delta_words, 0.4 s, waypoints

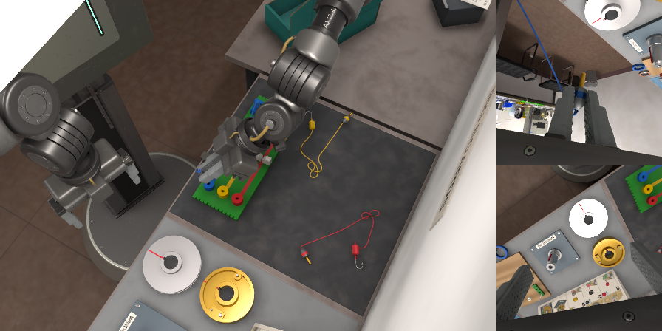R -281 772 322, 0 100 0, 75 0 66, 110. L -125 882 419, -70 69 -18, 14 -12 -98, 13. Base. Camera 1166, -4 90 44, 100 5 0

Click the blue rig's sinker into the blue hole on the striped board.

R right 0 L left 60 down 70 near 10 tipaway 6 ccw 2 tipleft 5 close 13 B500500500
